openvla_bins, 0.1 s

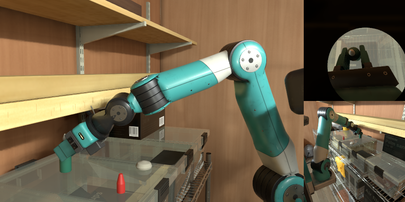R -218 126 705, -78 57 24, 23 -9 97, 29. Camera 413, 0 -99 -11

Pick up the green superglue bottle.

138 125 124 126 126 130 67
